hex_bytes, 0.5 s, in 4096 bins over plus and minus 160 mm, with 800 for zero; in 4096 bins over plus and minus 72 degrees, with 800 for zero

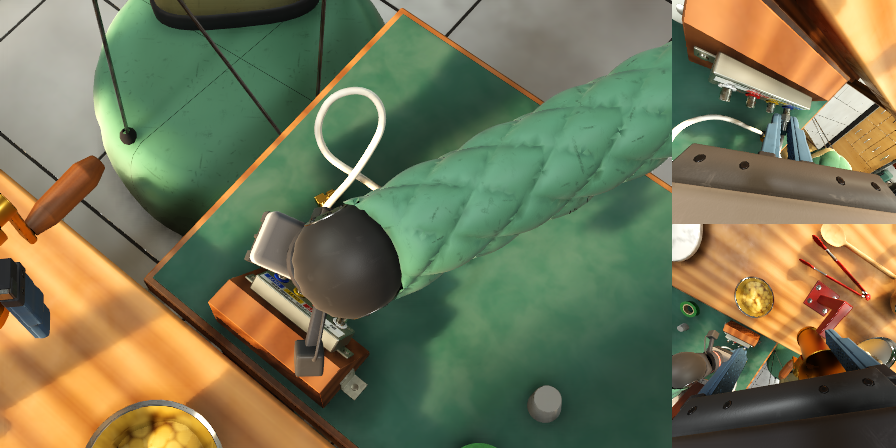R -297 705 238, 0 100 0, -100 0 -8, 110. L -92 993 398, -29 88 37, -87 -40 28, 10. Camera 1812, -5 92 40, 100 5 0

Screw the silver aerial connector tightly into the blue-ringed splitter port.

7FA8038028008007FE0007F3803802DC47FEB4FFEE
